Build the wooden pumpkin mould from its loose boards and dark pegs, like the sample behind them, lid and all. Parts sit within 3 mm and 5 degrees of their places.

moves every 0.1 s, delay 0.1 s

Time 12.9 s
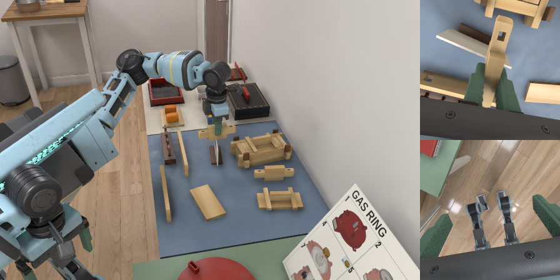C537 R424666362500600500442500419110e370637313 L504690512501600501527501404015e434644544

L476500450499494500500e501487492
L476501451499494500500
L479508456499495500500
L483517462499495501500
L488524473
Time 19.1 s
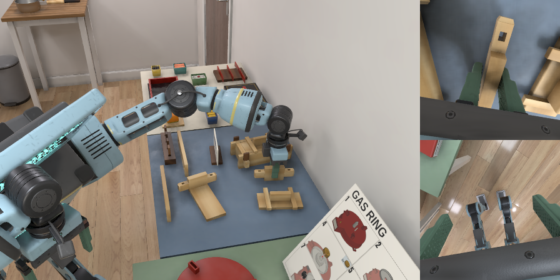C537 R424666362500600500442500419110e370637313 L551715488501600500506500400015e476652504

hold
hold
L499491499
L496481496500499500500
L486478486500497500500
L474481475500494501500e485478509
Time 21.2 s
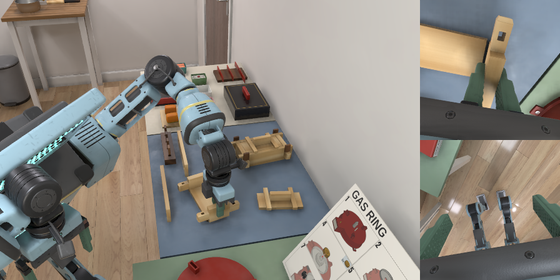C537 R424666362500600500442500419110e370637313 L504711441501600501540500408015e465630502

L500500500500499500500
hold
hold
L500505501
L499511501499500500500
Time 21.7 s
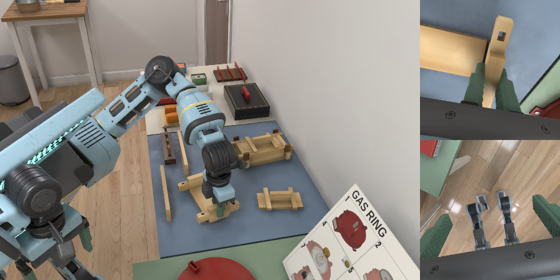C537 R424666362500600500442500419110e370637313 L504711441501600500541500409015e465630502

L499511502
L499507503
hold
hold
hold
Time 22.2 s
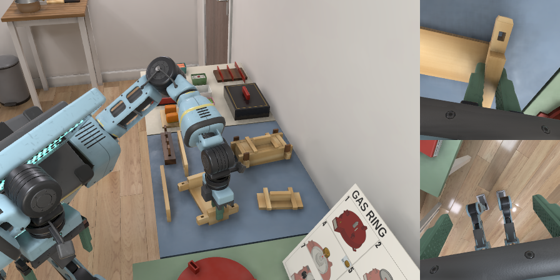C537 R424666362500600500442500419110e370637313 L504715441501600500541499409015e466632503

hold
L500500500500500500521
hold
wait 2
L500498500
L500491500
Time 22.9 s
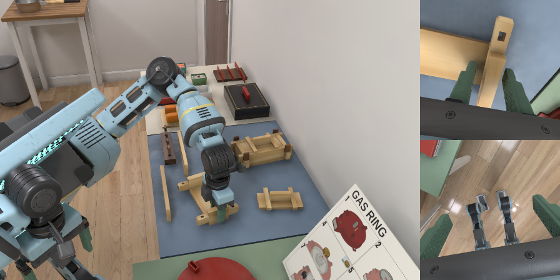C537 R424666362500600500442500419110e370637313 L504715441501600500541499409036e466632503

L499482500500501500500
L496471501500506500500
L491467503500513500500
L483475505500521500500
L478488506501528501500
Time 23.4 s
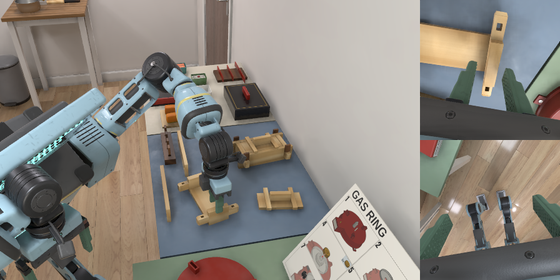C537 R424666362500600500442500419110e370637313 L502704442501600499532499405036e462629506

L477496507501531501500
L476499507500532501500
L476501507500532500500
L476501507500531500500
L476500507500531501500
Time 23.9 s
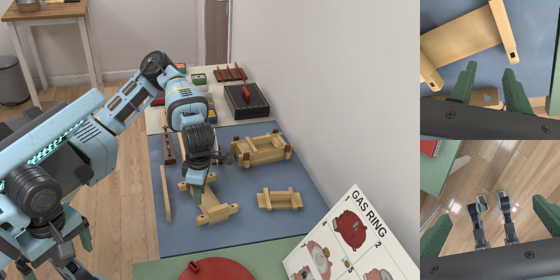C537 R424666362500600500442500419110e370637313 L489700446501600500475500403036e459634516

L476500507501532501500
L476500507501532500500
L476500507500532500500
L476500507500531501500
L477500507500531501500
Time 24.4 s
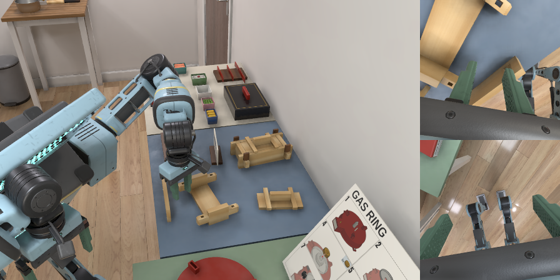C537 R424666362500600500442500419110e370637313 L476700450501600500424501434036e458640525

L479501506500529501500
L481503505500525500500
L486506504500518500500
L492509502500510500500
L497507501
